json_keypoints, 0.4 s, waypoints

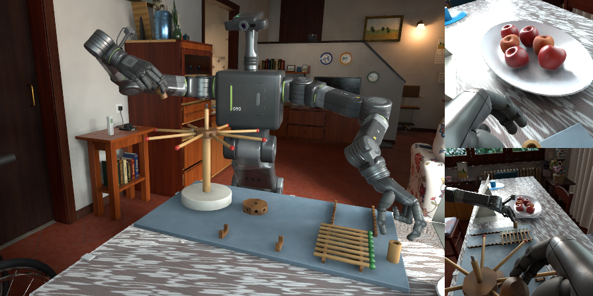R 490 -200 410, -51 39 -76, 53 84 8, 30, tips 15 25 125, 23 70 125, 6 69 125, -10 43 56, -22 42 51. L 621 502 88, 41 -7 -91, -17 -99 0, 44, tips 15 -17 125, 24 -76 126, 6 -76 125, -10 -40 66, -22 -39 59. Base. Camera 1423 279 476, -93 -27 -24, -28 96 1
{"right": {"points": [550.9, -247.3, 501.3, 476.4, -221.0, 407.6, 502.7, -179.0, 411.7], "thumb": [15.1, 24.7, 124.6], "index": [23.3, 69.5, 124.9], "middle": [6.1, 69.3, 125.4], "ring": [-9.7, 43.5, 55.5], "little": [-21.9, 41.5, 50.9]}, "left": {"points": [571.2, 510.9, 196.8, 615.1, 470.5, 87.9, 626.1, 533.6, 87.8], "thumb": [15.0, -16.9, 124.6], "index": [23.8, -76.2, 125.5], "middle": [5.9, -75.9, 125.3], "ring": [-10.2, -40.3, 66.0], "little": [-21.6, -38.8, 59.3]}, "base": [0.0, 0.0, 0.000]}

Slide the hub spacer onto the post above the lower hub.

{"right": {"points": [550.7, -247.1, 501.4, 480.2, -214.6, 408.3, 498.7, -185.0, 411.2], "thumb": [15.5, 36.2, 122.3], "index": [22.6, 64.4, 123.8], "middle": [6.1, 63.5, 123.3], "ring": [-9.8, 42.8, 55.8], "little": [-21.5, 41.5, 50.9]}, "left": {"points": [577.7, 507.8, 165.1, 622.5, 468.5, 56.2, 633.0, 531.6, 56.5], "thumb": [14.2, -17.4, 124.6], "ring": [-10.4, -40.4, 65.9], "little": [-21.4, -39.6, 58.8]}, "base": [0.1, -0.1, 0.000]}
